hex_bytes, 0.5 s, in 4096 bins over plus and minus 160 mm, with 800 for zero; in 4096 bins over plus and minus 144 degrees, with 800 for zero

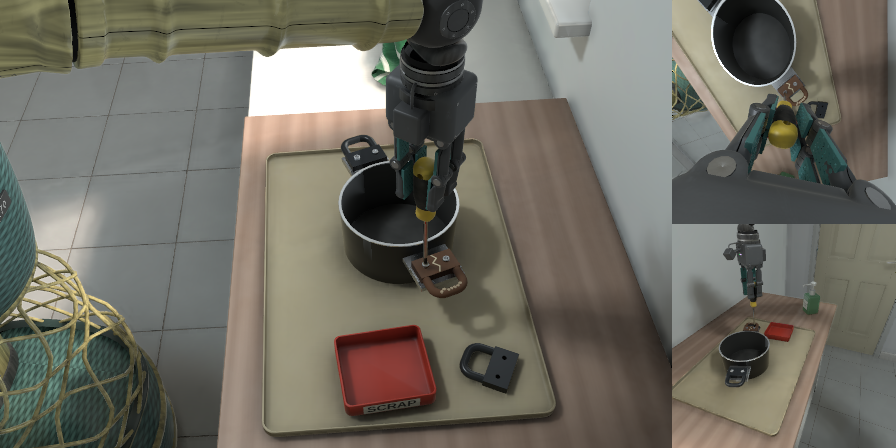R 74 598 620, 0 100 0, 82 -1 -58, 27. Camera 836, -4 73 68, 100 5 0

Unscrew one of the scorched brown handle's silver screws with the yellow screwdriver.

7F88148278007FC667D80
